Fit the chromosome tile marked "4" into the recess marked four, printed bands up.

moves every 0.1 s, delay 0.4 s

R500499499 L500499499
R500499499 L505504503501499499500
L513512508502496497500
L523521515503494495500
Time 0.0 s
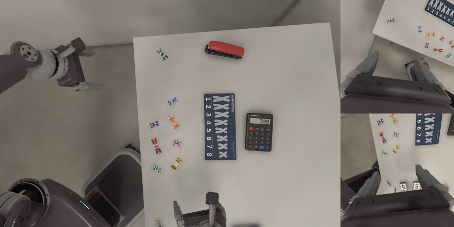C585 R515674200484596522598513516094e487571155 L442677296541590514529502404094e406577238

L532528520503492493500
L537532523504490491500
L538534524505489491476
L537533524505489491500
L536532524505489491500
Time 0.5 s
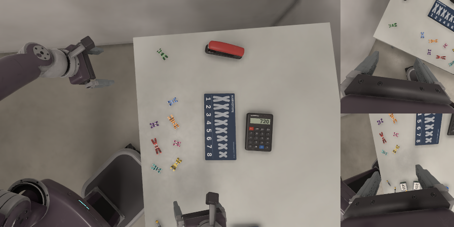C585 R515674200484596522598513516094e487571155 L449683301544588519535503406094e409581242

L536532524505490491500
L537533525505490491500
L536532525506490491500
L534530524506490491500
L529525519505491492500
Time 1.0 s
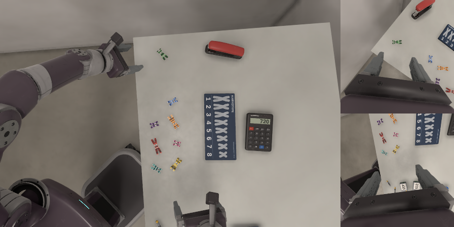C585 R515674200484596522598513516094e487571155 L471703316552578535553502415070e422605255

L522519514503493494500
L513511508502495496500
L506504503
hold
hold
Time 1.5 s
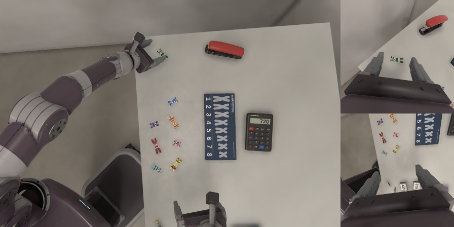C585 R515674200484596522598513516094e487571155 L487719327555569548566500425070e430629257

hold
hold
L499498500
hold
hold
hold
